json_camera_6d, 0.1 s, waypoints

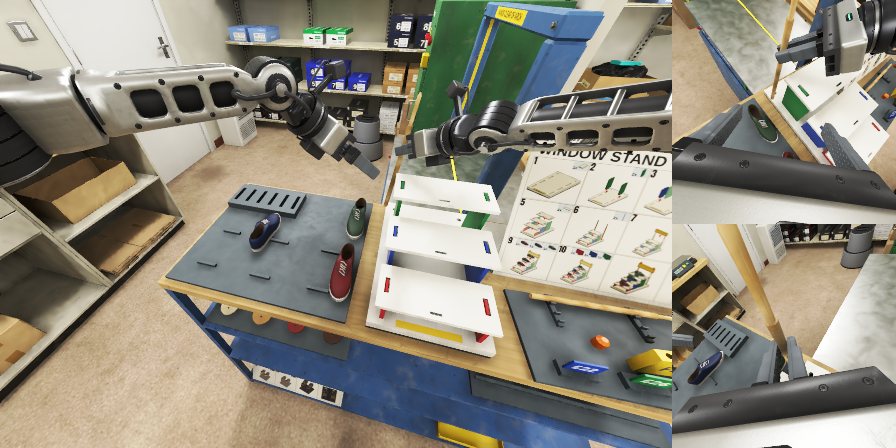R 158 -172 560, -43 -11 90, 89 -25 39, 11. L 40 -133 482, 63 29 73, 46 61 -64, 110. Base. Camera 1341, 0 -72 -69
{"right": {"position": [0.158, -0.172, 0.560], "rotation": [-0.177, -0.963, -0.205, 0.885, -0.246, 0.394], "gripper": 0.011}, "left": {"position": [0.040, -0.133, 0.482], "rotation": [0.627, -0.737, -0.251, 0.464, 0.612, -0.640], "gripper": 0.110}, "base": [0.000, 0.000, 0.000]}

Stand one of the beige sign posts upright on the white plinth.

{"right": {"position": [0.172, -0.166, 0.576], "rotation": [-0.286, -0.935, -0.210, 0.861, -0.347, 0.371], "gripper": 0.000}, "left": {"position": [0.040, -0.132, 0.482], "rotation": [0.627, -0.740, -0.245, 0.469, 0.609, -0.640], "gripper": 0.110}, "base": [0.000, 0.000, 0.000]}
